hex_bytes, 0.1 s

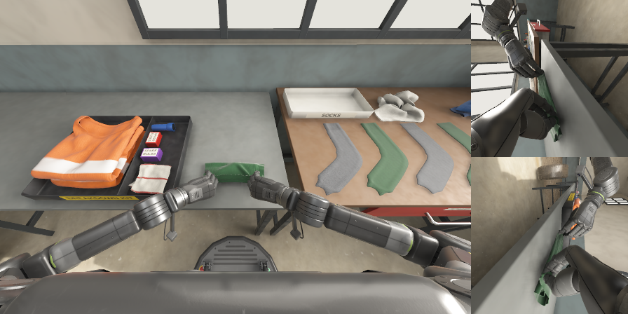R 86 536 263, 0 64 77, -100 0 0, 0, tips 16 46 121, 22 57 125, 6 53 125, -12 50 122, -27 51 109. L -105 535 264, 0 64 77, -100 6 -5, 0, tips 16 -45 122, 22 -58 126, 3 -51 123, -13 -49 122, -28 -51 109. Base. Head 0 52. Camera 562, 0 82 58, 100 0 0

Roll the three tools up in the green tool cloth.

800800800800800800FFF7E677586280586A83A7FE84881C7FA8308007F9827800800800800800800800FFF800800800800800800800800800800800800800800800800800800800800
